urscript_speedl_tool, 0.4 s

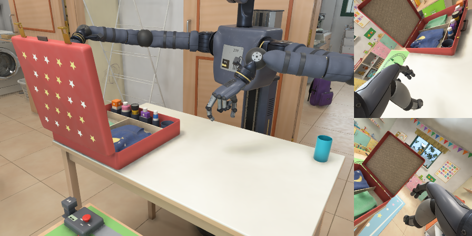R -481 271 1262, -12 87 -48, -22 -49 -84, 57, tips 15 11 125, 23 82 125, 7 83 125, -10 41 66, -21 39 59. L 158 381 939, 0 100 -1, 96 0 28, 65, tips 15 -7 125, 24 -86 125, 7 -87 126, -10 -40 66, -21 -39 60. Base. Camera 533, 0 38 92, 100 0 0

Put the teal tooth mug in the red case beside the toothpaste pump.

speedl(in_tool([0.000, 0.000, 0.000, 0.00, 0.00, 0.00]), a=5) # right
rq_move(104) # right
set_thumb([0.000, 0.000, 0.000]) # right
set_index([0.000, 0.000, 0.000]) # right
set_middle([0.000, 0.000, 0.000]) # right
set_ring([0.000, 0.000, 0.000]) # right
set_little([0.000, 0.000, 0.000]) # right
speedl(in_tool([-0.135, 0.114, 0.001, 0.00, 0.00, 0.04]), a=5) # left
rq_move(83) # left
set_thumb([0.000, 0.000, 0.000]) # left
set_index([0.000, 0.000, 0.000]) # left
set_middle([0.000, 0.000, 0.000]) # left
set_ring([0.000, 0.000, 0.000]) # left
set_little([0.000, 0.000, 0.000]) # left
set_base([0.000, 0.000, 0.000])
